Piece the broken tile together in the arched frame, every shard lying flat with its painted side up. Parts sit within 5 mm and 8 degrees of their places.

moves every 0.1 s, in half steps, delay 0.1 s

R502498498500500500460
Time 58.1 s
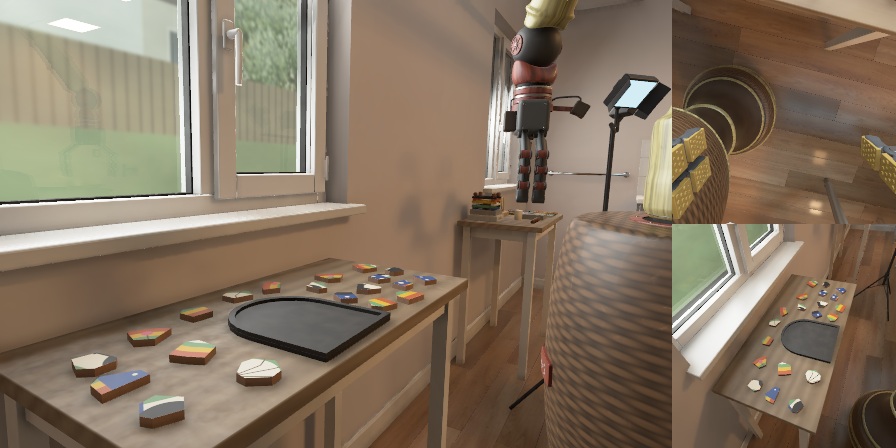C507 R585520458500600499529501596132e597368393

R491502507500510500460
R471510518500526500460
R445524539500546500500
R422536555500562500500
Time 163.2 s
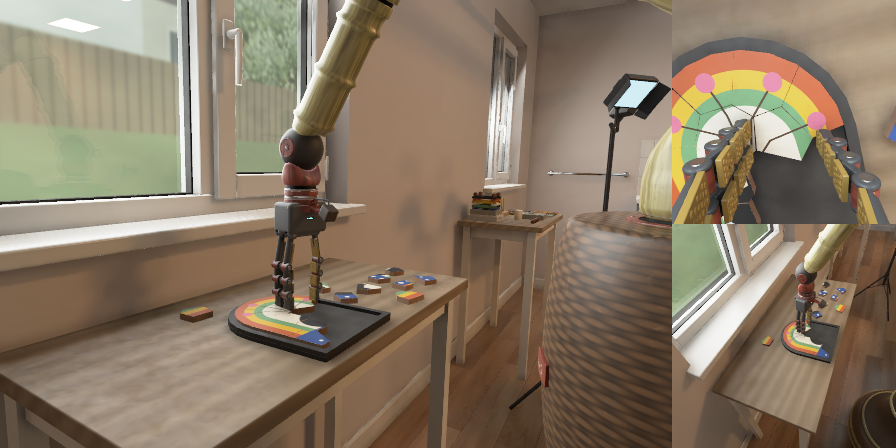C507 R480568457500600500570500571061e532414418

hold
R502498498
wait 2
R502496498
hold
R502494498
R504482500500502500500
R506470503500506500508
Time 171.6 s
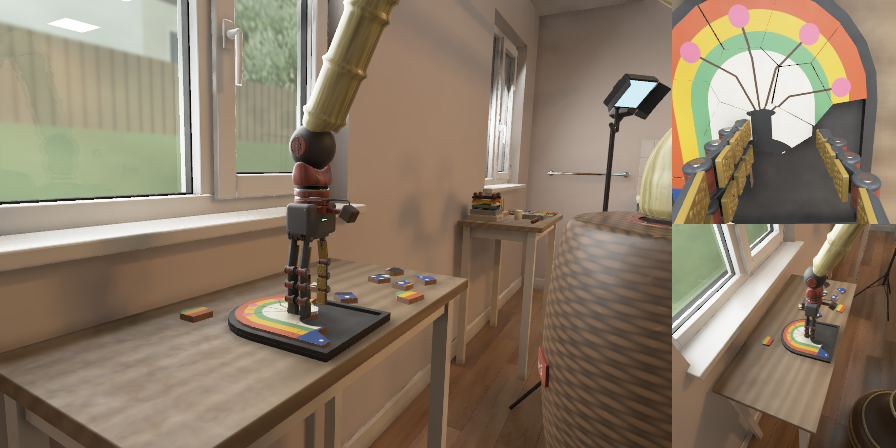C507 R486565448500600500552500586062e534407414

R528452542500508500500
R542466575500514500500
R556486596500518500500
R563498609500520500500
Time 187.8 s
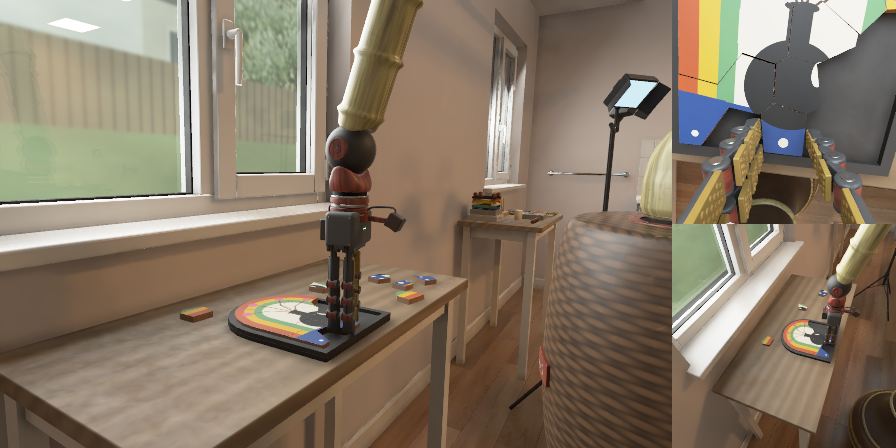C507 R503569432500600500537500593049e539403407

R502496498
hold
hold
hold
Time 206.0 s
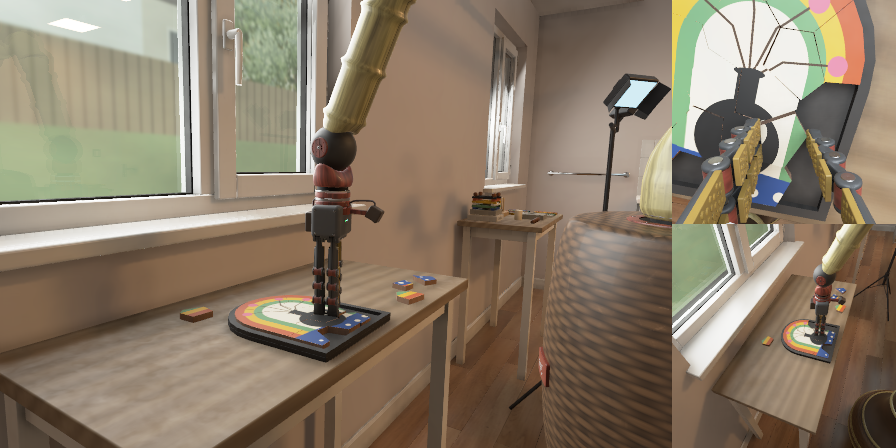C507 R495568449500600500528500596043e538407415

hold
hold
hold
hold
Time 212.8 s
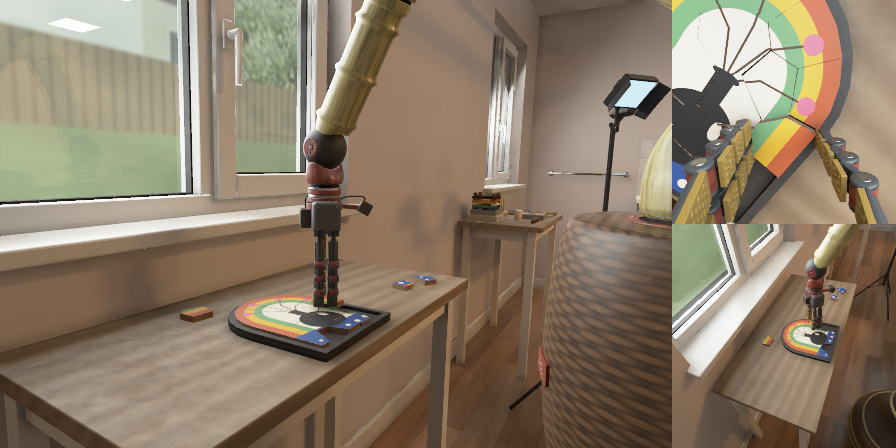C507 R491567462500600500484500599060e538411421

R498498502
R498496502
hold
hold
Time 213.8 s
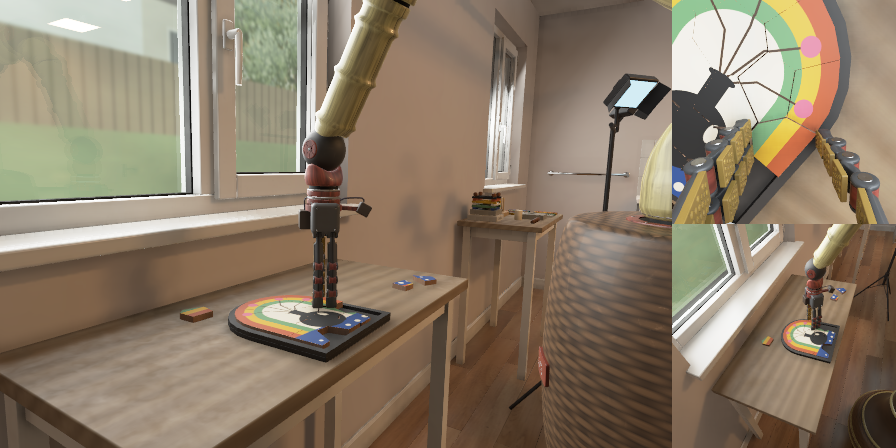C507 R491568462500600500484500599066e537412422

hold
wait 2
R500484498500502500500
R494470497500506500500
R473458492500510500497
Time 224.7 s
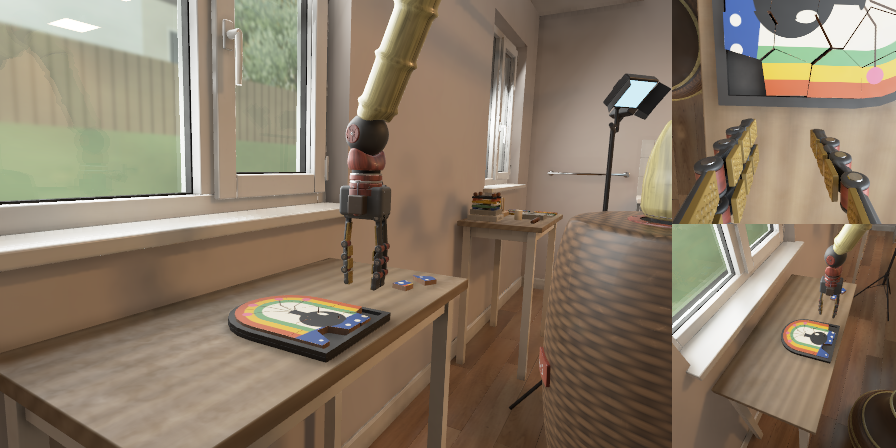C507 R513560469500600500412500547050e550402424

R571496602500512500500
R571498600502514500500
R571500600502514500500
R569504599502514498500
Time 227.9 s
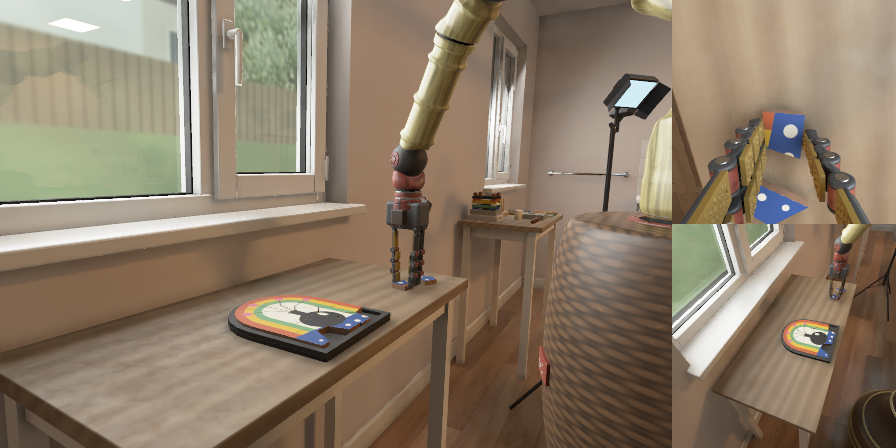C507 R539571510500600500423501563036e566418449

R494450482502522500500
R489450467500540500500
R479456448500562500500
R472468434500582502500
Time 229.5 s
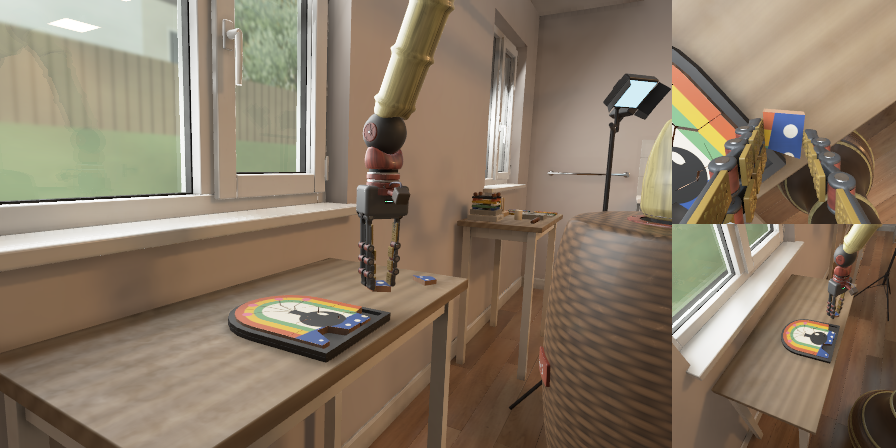C507 R517559460500600500598500519036e553398420

R474508434500588502500
R479514448500576502500
R487514463498556502500
R492512477498538502500
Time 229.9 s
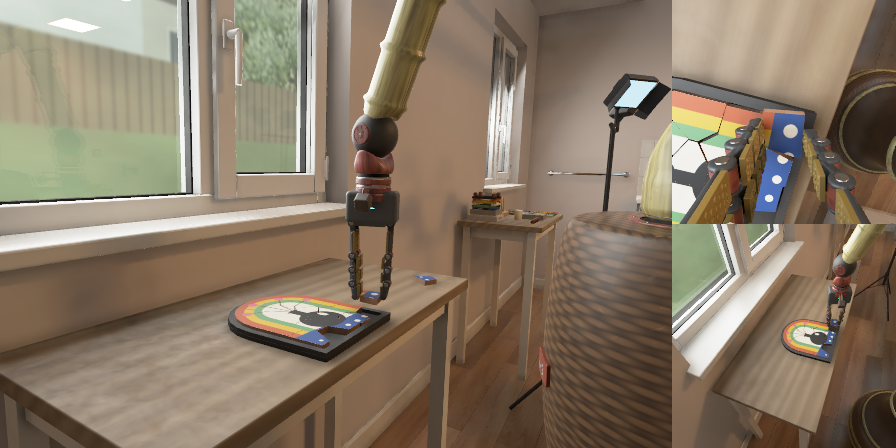C507 R513562450500600501595500470035e550398415

R497506488
R500500496500508500500
hold
R502496498500500500500
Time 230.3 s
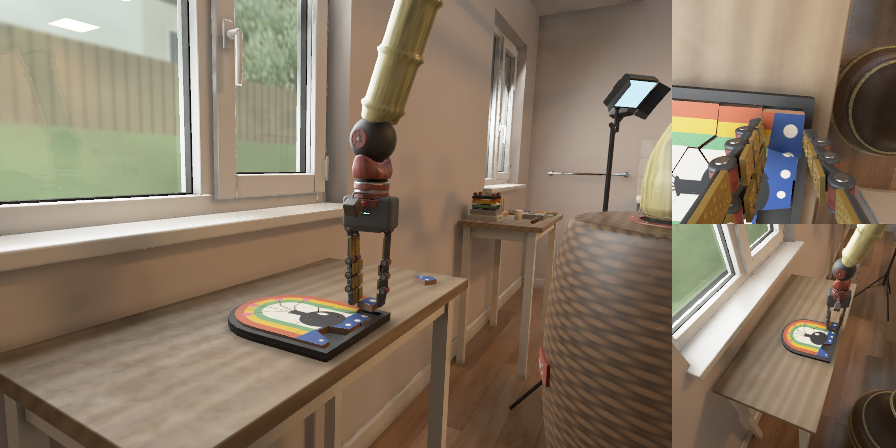C507 R512563448500600500591500459035e548400415

R502496498
hold
hold
R502504496
R502510496500502500500
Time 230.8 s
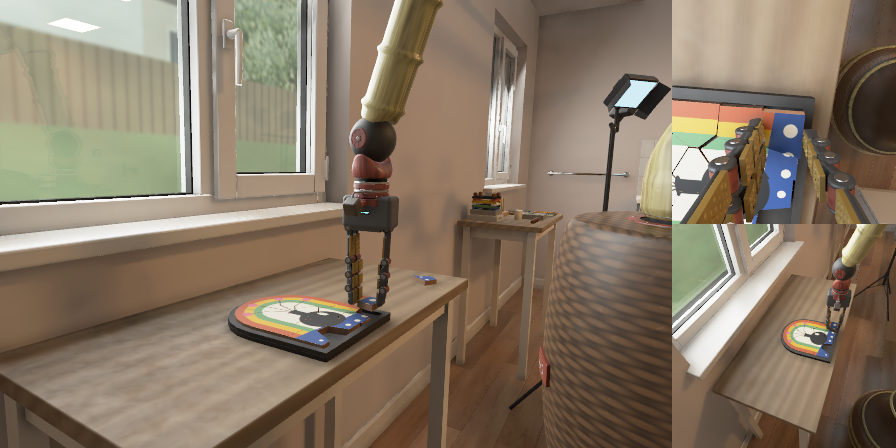C507 R512563448500600500591500459035e548400415

R502514496
R500510498
R498504498
R496500496
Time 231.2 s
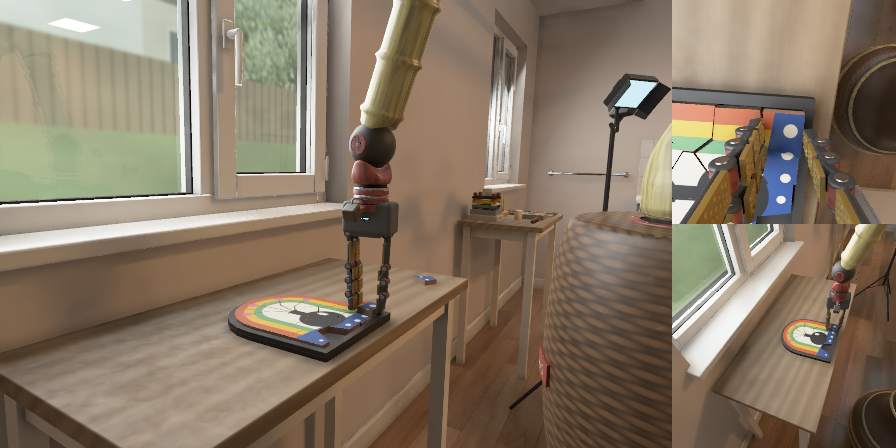C507 R512566447500600500591500458035e547402416

R496500496
R500502498
hold
R502500500
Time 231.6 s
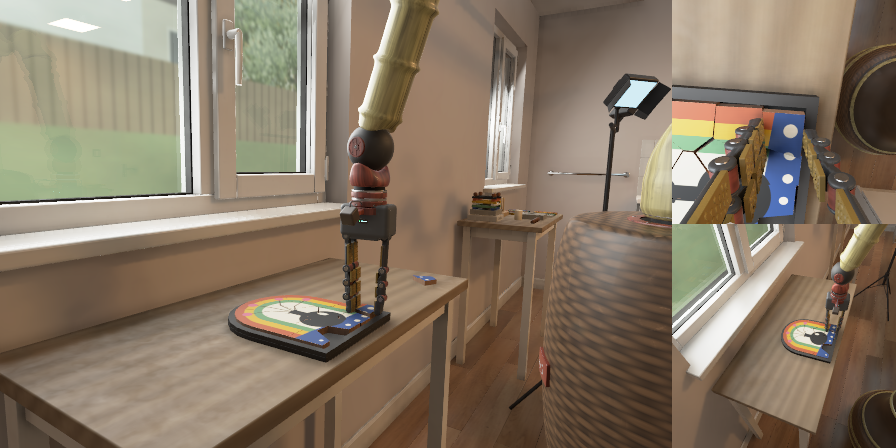C507 R511567447500600500591500458035e546402416

hold
hold
R502496498
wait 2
R502496498500500500510
R502496498500500500507
hold
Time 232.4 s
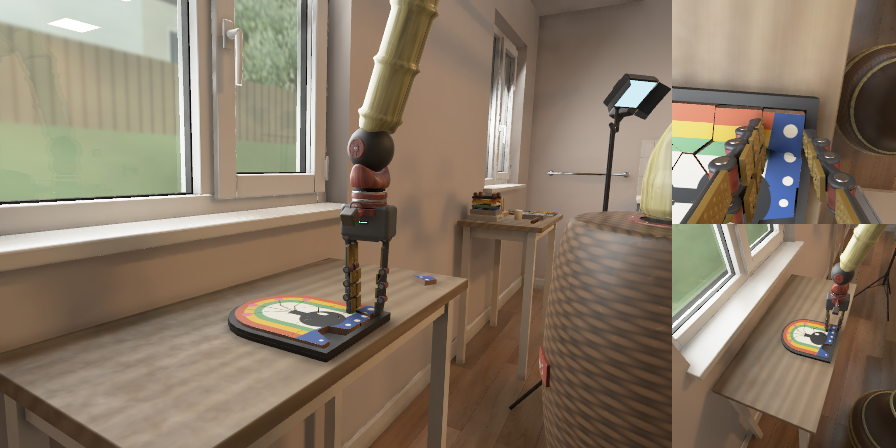C507 R512568447500600500591500458035e546403416

hold
hold
hold
hold
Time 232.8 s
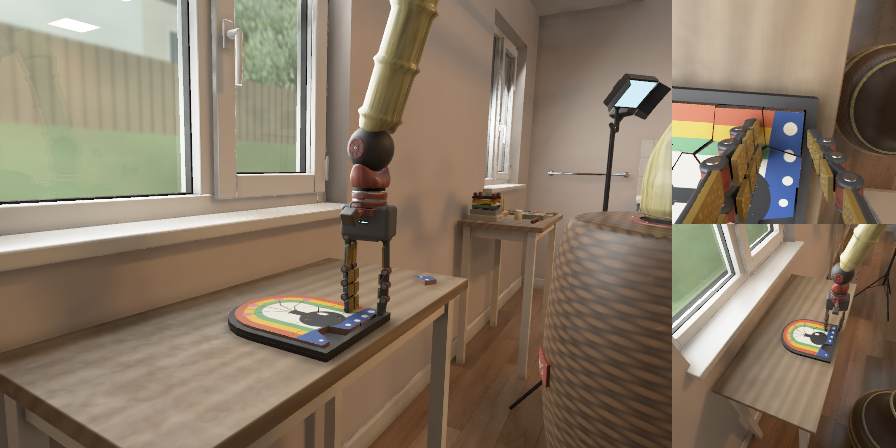C507 R512567447500600500591500458043e546403416

hold
R502484500500502500500
R504470506500506500522
R514456523502514500500
R528456542500524500500
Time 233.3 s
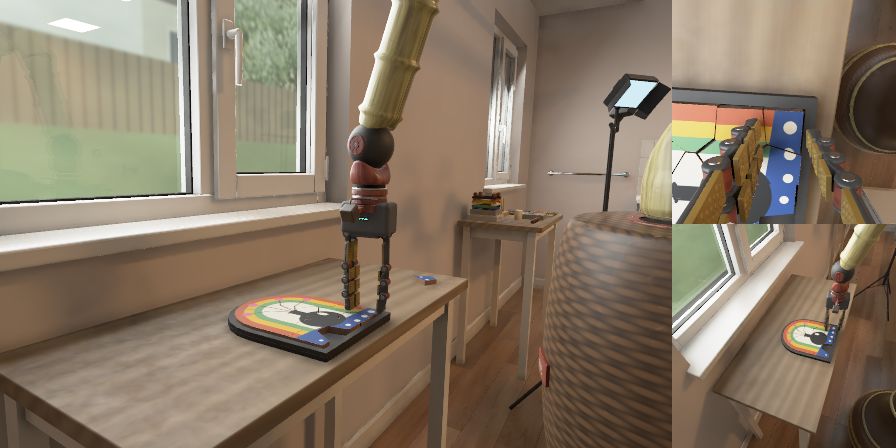C507 R512565448500600500590500457043e547401416

R546470572500536500500
R561488599500548500500
R568498615500556500500
R568498617500558500500
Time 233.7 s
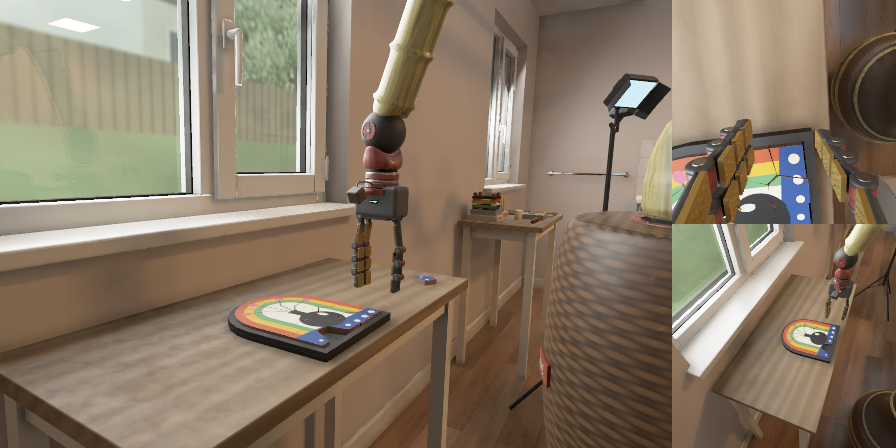C507 R520559461500600500578500437064e555398421

R570498612502558500500
R570496612502558498500
R568494613502558498500
R568496613502558498500
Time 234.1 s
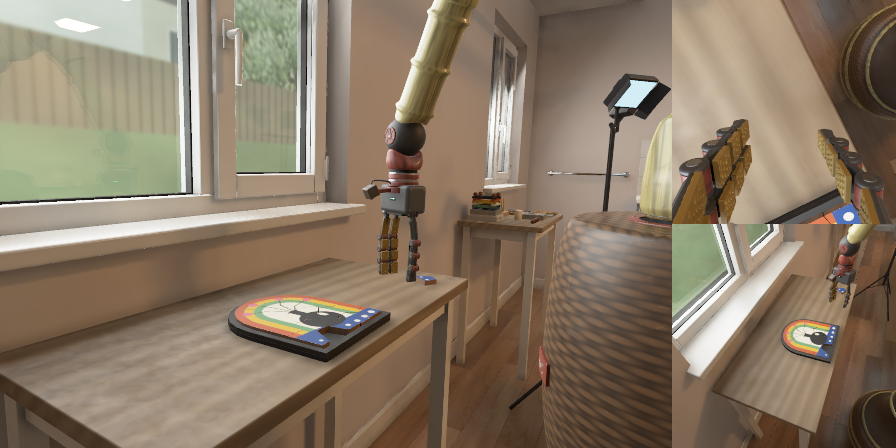C507 R533560485499600499546500411065e563402433

R568504613502558500500
R566510611502556500500
R558516597504552498500
R547518578504546498500
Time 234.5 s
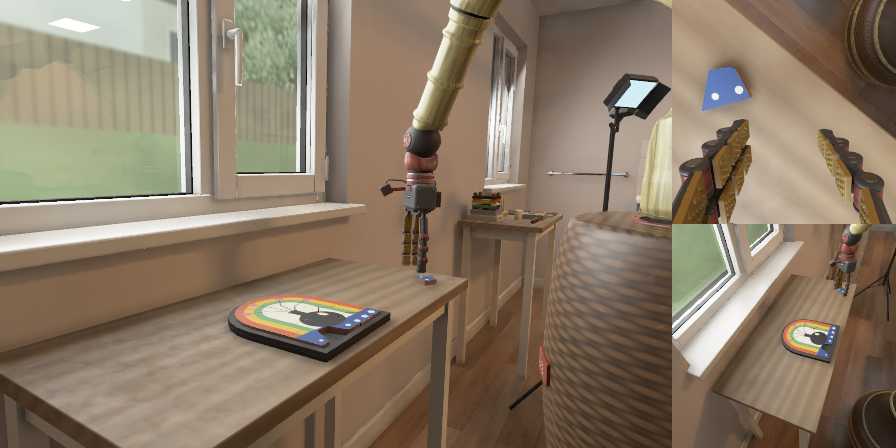C507 R546561508499600499508499400065e571409445

R530516552504534500500
R519510531502522500500
R509504513502510500500
hold
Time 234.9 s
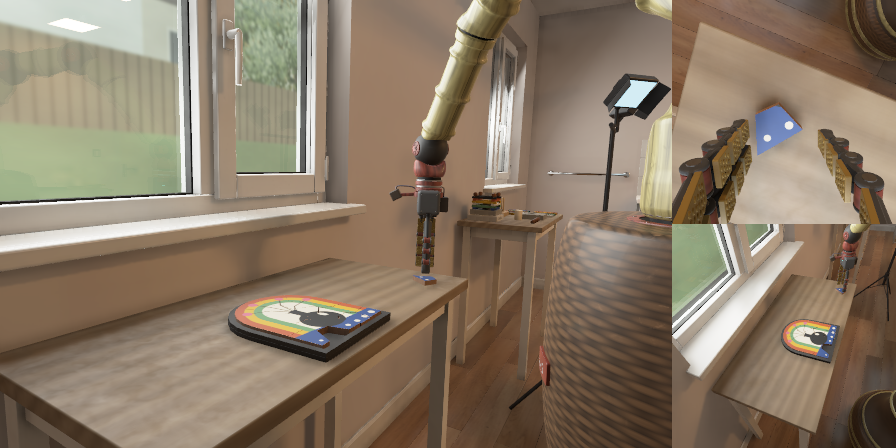C507 R553565520500600499483499401065e575416452

hold
hold
R502508498
R502520498
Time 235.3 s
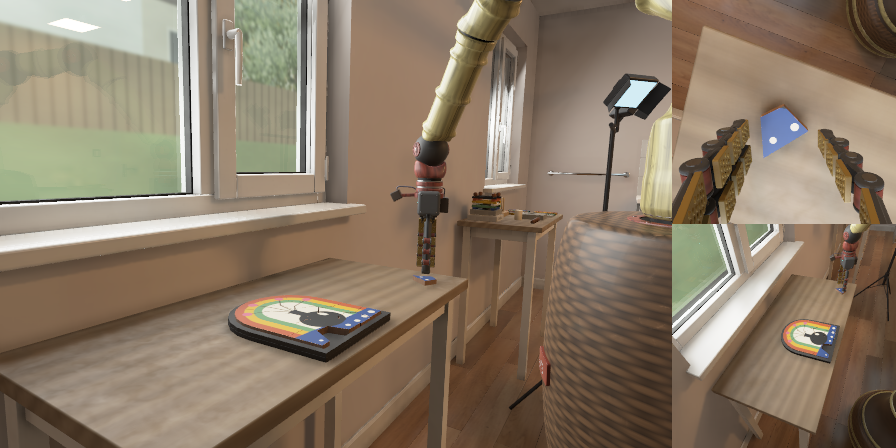C507 R554565521500600500482500402065e575417452

R502526498
R502518500
R502510498
R502504496500500500481
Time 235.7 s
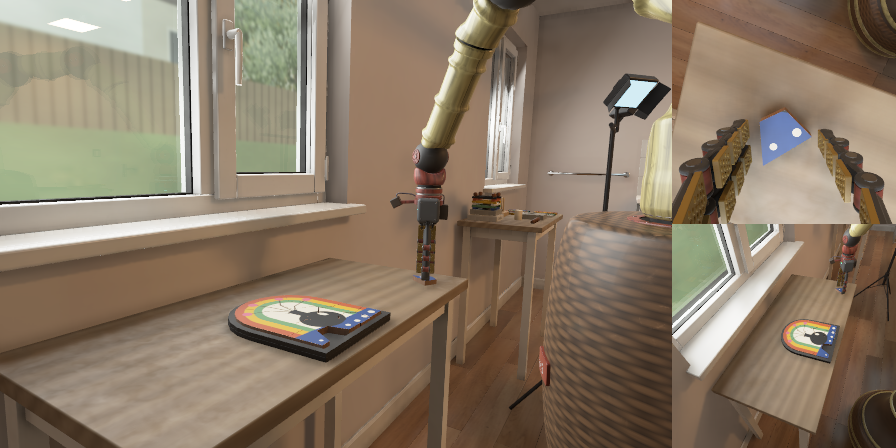C507 R554570521500600500482500402065e575420454

R502500496
R502500496
hold
hold
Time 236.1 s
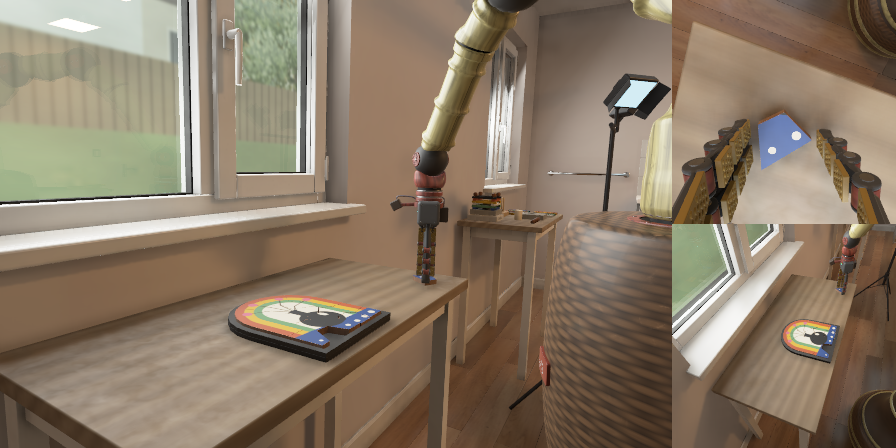C507 R554571521500600500482500402059e575421454

hold
hold
hold
R500496498500500500495
hold
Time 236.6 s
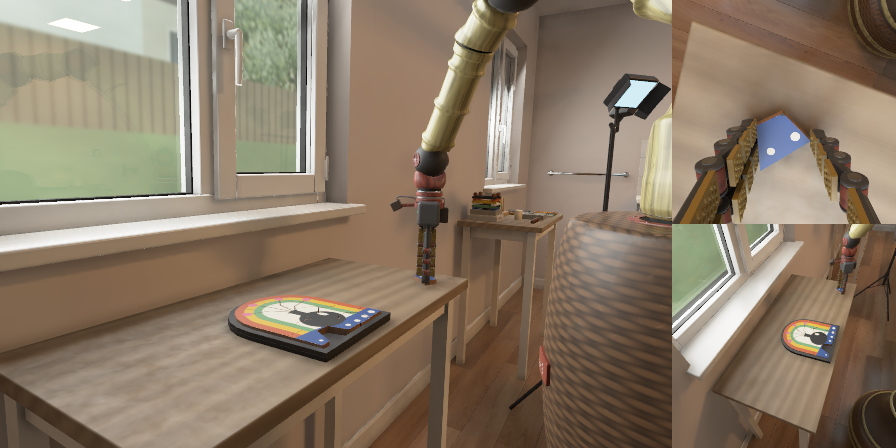C507 R554571521500600500482500402049e575421454

hold
R502496498
R502494498
R502480496500498500500
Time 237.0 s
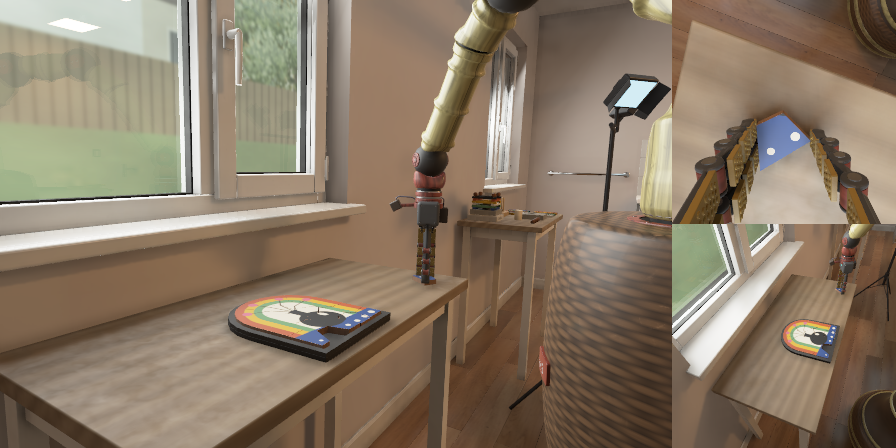C507 R554571521500600500482500402049e574421454

R497464490500494500500
R488452473502482500500
R476450450500470500500
R457452419500452500500
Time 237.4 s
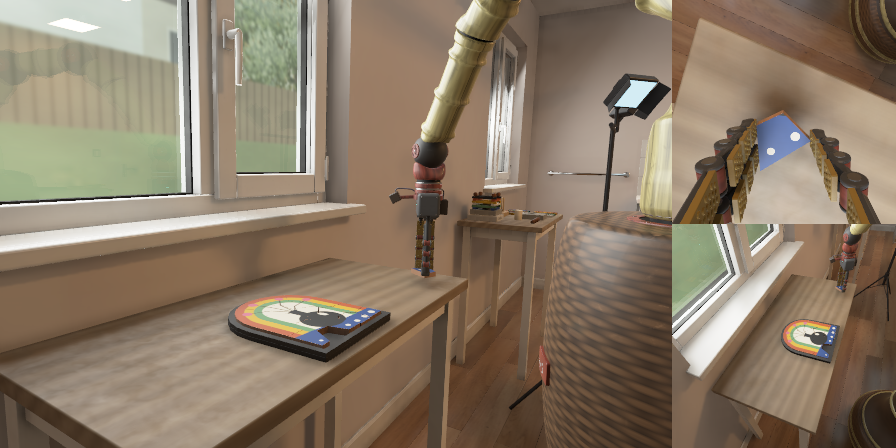C507 R551564516500600501493501400049e574414449

R441458395498436500500
R436476381498426498500
R436490379498426500500
R436498379498426500500
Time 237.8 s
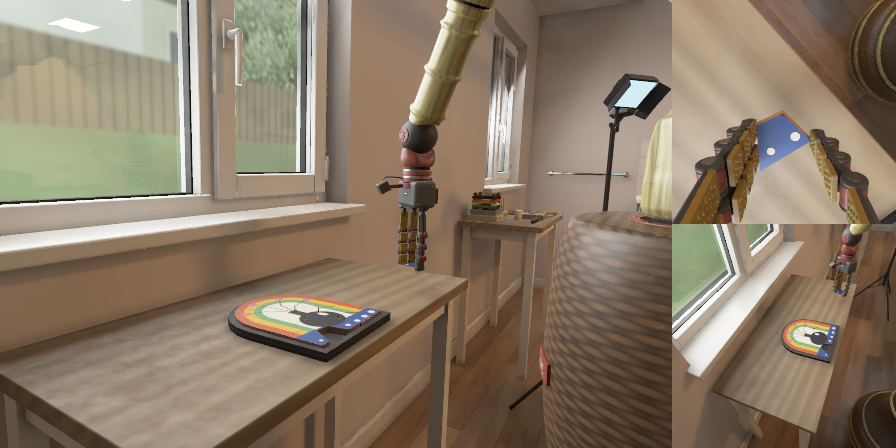C507 R541558497501600501533501406049e569405440

R436498381498426500500
R434498381498424500500
R434498379498424500500
R434498379498426500500
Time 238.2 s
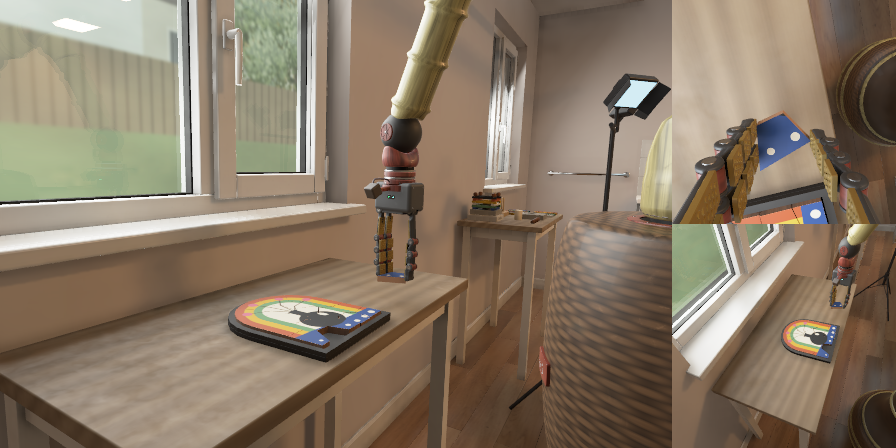C507 R526558471501600501580500440049e559399425

R436498379498426502500
R436498379498426502500
R434498381498424500500
R434504379498424500500
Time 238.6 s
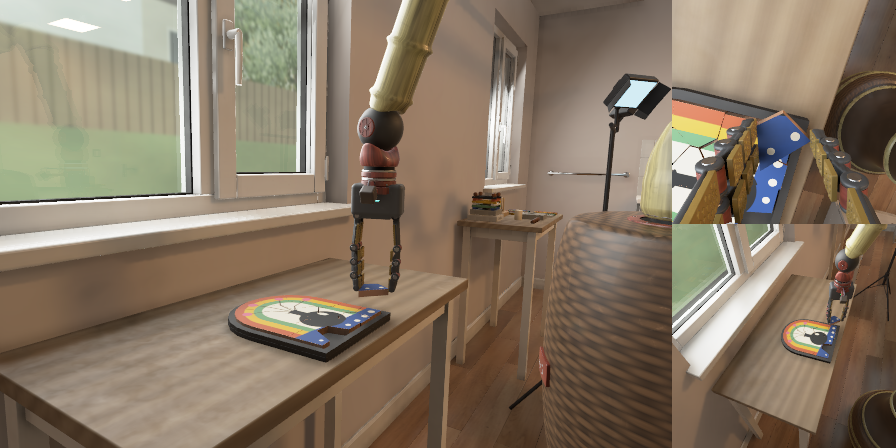C507 R513558447500600501599500488049e551396412

R434510383498426500500
R445516396496434500500
R455518418496442500500
R469516444498456502500
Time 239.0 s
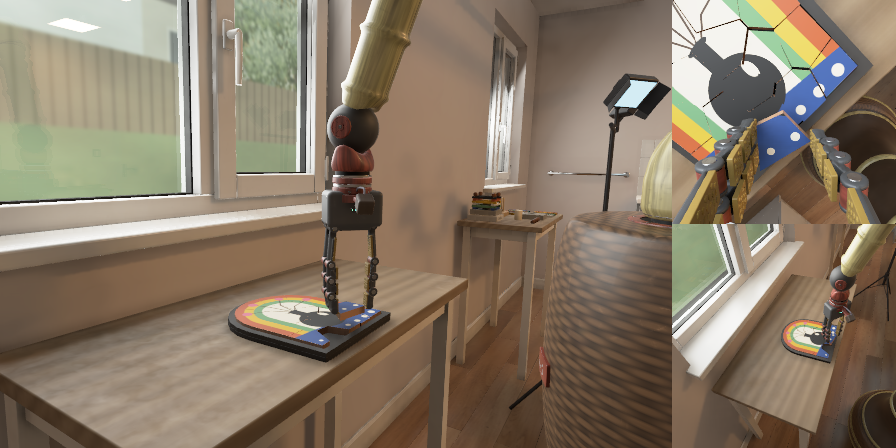C507 R502561428501600501596499530049e544397403

R481512465498470502500
R491506483498486502500
hold
hold
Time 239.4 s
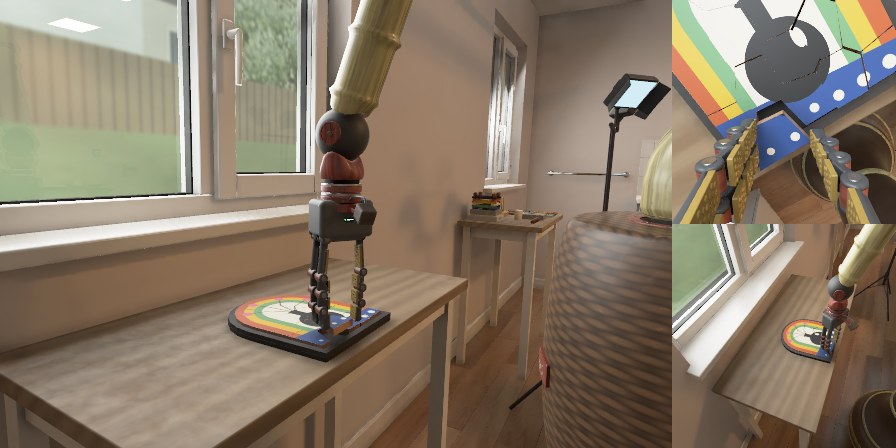C507 R499563421500600500589500546049e539399399

R502496502500500500500
hold
hold
R502504500
R502510500500498500500
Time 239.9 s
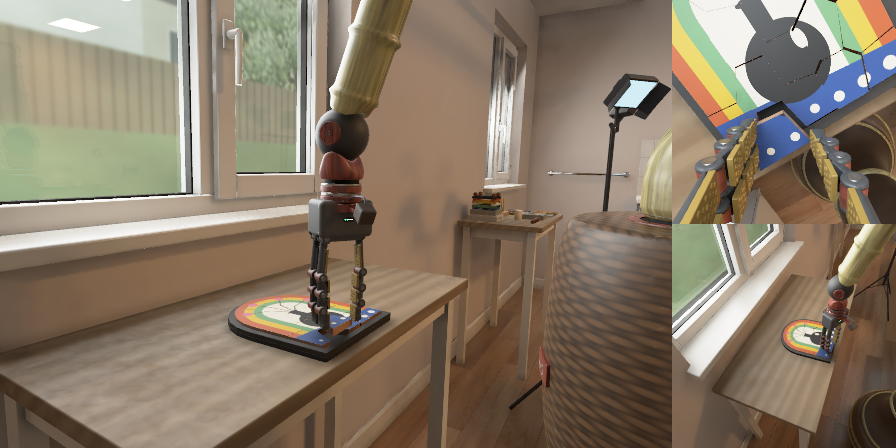C507 R499563422500600500589500546049e539399400

R502514500
R500510502
R496504504
R495498506
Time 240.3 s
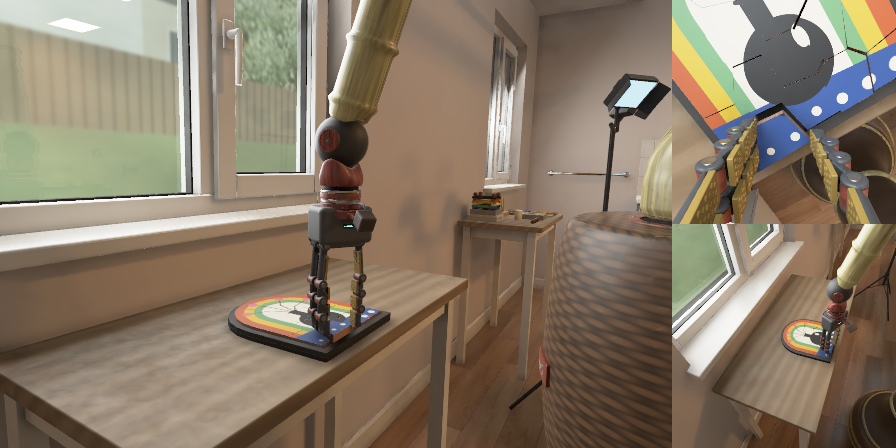C507 R498566422500600500588500547049e538401401

R494496504
R498498502
R500500500
R502502500
